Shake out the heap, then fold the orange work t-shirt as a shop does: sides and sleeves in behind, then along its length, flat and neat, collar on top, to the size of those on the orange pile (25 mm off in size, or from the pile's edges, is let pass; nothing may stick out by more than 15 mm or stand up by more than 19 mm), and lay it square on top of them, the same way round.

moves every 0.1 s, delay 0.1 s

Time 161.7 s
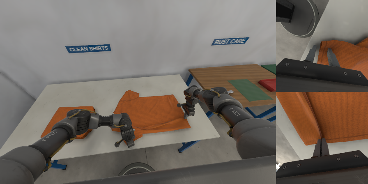C548 R606701354502597476493524597002e596594323 L484706306500600501460499592037e428611304 E494548

L499500499500500500490
hold
hold
hold
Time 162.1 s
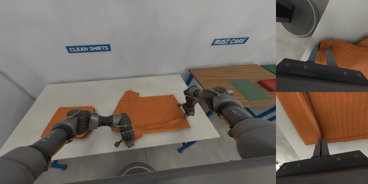C548 R606701354502597476493524597002e596594323 L484706305500600501460499592027e428611304 E494548

L500501500499500500490
hold
hold
L501502500
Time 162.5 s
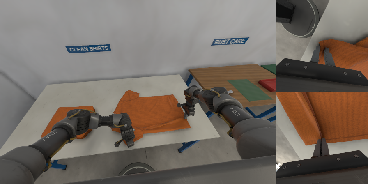C548 R606701354502597476493524597002e596594323 L484706306500600500460500592017e428611304 E494548

L501502500500500500491
hold
L500502499
hold
L500502499500500500495
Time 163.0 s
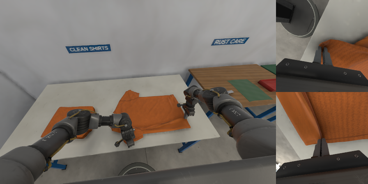C548 R606701354502597476493524597002e596594323 L484706306500600500460500592007e428611304 E494548

hold
hold
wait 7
L500498498
L500494497
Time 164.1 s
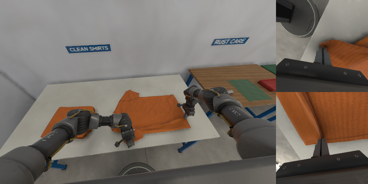C548 R606701354502597476493524597002e596594323 L484706306500600501460499592003e428611304 E494548

L500489496
L500485495
L500481494499501500500
L499478493e499486510
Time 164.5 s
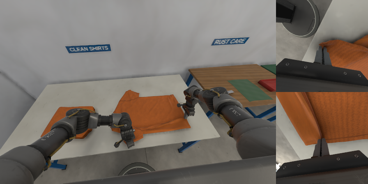C548 R606701354502597476493524597002e596594323 L484701304500600500460500592003e427610305 E494548

L499476493e502479515
L499476493500501500500e504476516
L500477492499502500500e505475516
L500476492499503500500e506474516
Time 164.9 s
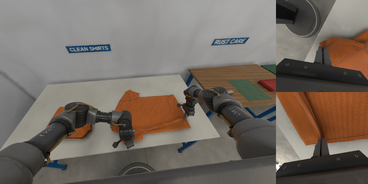C548 R606702354502597476493524597002e595594323 L484692301500600500461500592003e428601311 E494548

L499475492499504500500e508473515
L499475493500504500500e508471515
L499476495500503500500e509470514
L499478496499503501500e510470513
